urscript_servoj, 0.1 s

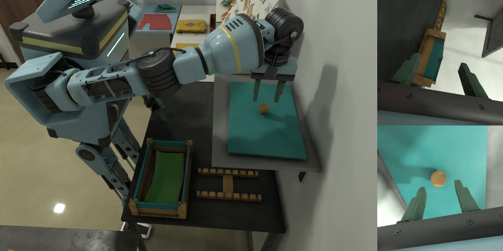R joints 115 7 -89 31 96 -105 -66, 611 -170 442, -1 0 -100, -100 -1 1, 50. L joints -27 43 -33 126 -155 -7 74, 213 108 96, 67 -72 -18, 11 -14 98, 69. Torso joints 511. Base. Camera 484 -790 910, -12 71 -70, 99 14 -3
servoj([2.0087, 0.1275, -1.5542, 0.5382, 1.6743, -1.8412, -1.1516]) # right
rq_move(139) # right
servoj([-0.4657, 0.7564, -0.5710, 2.1943, -2.7026, -0.1285, 1.2890]) # left
rq_move(95) # left
set_torso([0.511])
set_base([0.000, 0.000, 0.0000])

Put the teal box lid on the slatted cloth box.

servoj([2.0073, 0.1299, -1.5541, 0.5417, 1.6735, -1.8389, -1.1508]) # right
